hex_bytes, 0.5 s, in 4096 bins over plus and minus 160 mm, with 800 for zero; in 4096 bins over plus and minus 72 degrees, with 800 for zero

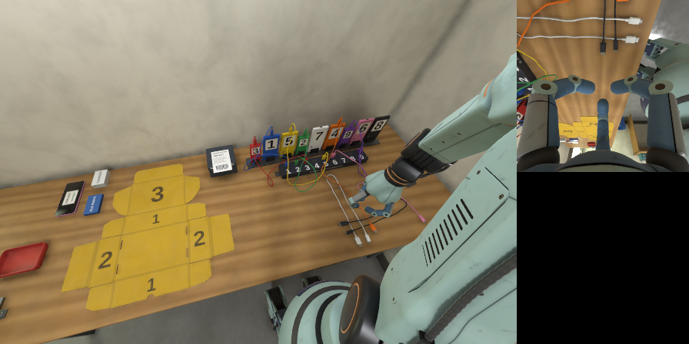R 322 565 273, -18 98 -4, -28 -9 -96, 26, tips 0 -21 133, 18 11 133, -18 11 133. Base. Camera 1509, 0 81 58, 100 0 0

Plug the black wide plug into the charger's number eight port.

8C2789C738037F4805D15800800800800800800800800800800804800
